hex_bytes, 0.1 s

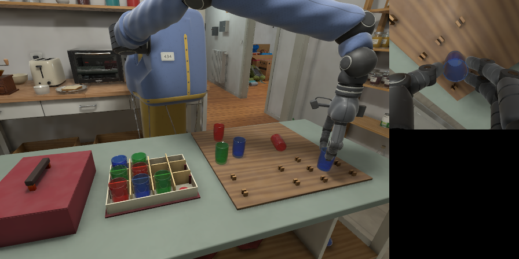R 426 325 558, 0 100 -1, 47 1 88, 34, tips 0 -28 176, 15 28 178, -15 28 178. Base. Camera 404, 0 42 91, 100 -1 0

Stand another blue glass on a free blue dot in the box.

800800800800800800DFE80080D8028007F07FC8007EC7FC800800800
